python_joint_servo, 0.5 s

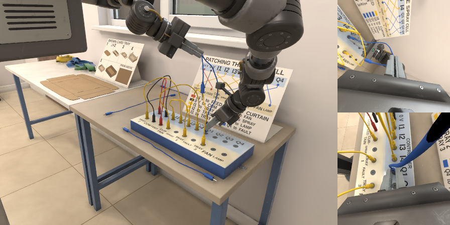R joints 72 26 -118 60 -28 36 37, 570 -167 819, -10 63 -77, 98 17 2, 11. L joints 82 1 -94 109 -55 -65 45, 529 -131 1083, 73 -48 -49, 35 -35 87, 2. Torso joints 830. Base. Camera -83 -601 1208, 65 64 -40, 70 -71 1
right.servo_j([1.262, 0.451, -2.063, 1.050, -0.480, 0.624, 0.649])
right.gripper.move(0.011)
left.servo_j([1.426, 0.019, -1.640, 1.903, -0.963, -1.138, 0.794])
left.gripper.move(0.002)
torso.move(0.830)
base.move(0.000, 0.000, 0.000)

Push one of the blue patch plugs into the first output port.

right.servo_j([1.233, 0.424, -2.070, 0.987, -0.469, 0.648, 0.636])
right.gripper.move(0.000)
left.servo_j([1.421, 0.026, -1.657, 1.906, -0.931, -1.142, 0.773])
left.gripper.move(0.000)
